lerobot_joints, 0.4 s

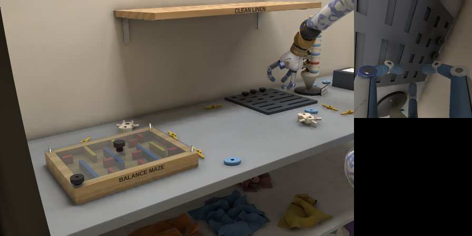R joints -29 19 -35 106 30 34 -13, 600 16 69, 47 8 -88, 87 -21 45, 42, tips 0 -29 133, 25 14 132, -25 14 133. Torso joints 373. Base. Camera -464 1140 433, 81 -49 -32, -52 -85 -3
{"j1.pos": -28.5, "j2.pos": 18.7, "j3.pos": -35.0, "j4.pos": 105.5, "j5.pos": 30.2, "j6.pos": 34.0, "j7.pos": -13.0, "grip.pos": 30, "thumb_x.pos": 0.0, "thumb_y.pos": -29.2, "thumb_z.pos": 132.7, "index_x.pos": 25.1, "index_y.pos": 14.3, "index_z.pos": 132.4, "middle_x.pos": -25.3, "middle_y.pos": 14.1, "middle_z.pos": 132.9, "t1.pos": 373.5, "forward.pos": 0.0, "left.pos": 0.0, "turn_left.pos": 0.0}

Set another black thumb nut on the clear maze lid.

{"j1.pos": -8.6, "j2.pos": 33.0, "j3.pos": -22.0, "j4.pos": 85.6, "j5.pos": 51.5, "j6.pos": 52.8, "j7.pos": -27.9, "grip.pos": 30, "thumb_x.pos": 0.0, "thumb_y.pos": -29.2, "thumb_z.pos": 132.7, "index_x.pos": 25.3, "index_y.pos": 14.4, "index_z.pos": 132.1, "middle_x.pos": -25.3, "middle_y.pos": 14.0, "middle_z.pos": 133.0, "t1.pos": 373.5, "forward.pos": 0.0, "left.pos": 0.0, "turn_left.pos": 0.0}
